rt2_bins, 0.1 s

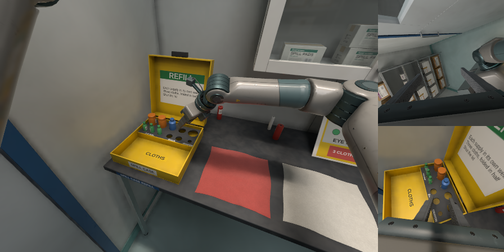R 686 -1 130, 46 40 -79, 66 -75 0, 47. L 48 291 666, -63 24 -73, 63 -39 -67, 128. Base. Head -2 36. Camera 142 -4 513, 81 -3 -59, -4 -100 0

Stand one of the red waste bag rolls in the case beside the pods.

0 127 113 126 131 125 123 161 128 128 128 128 128 128 0 128 128 128 128 128
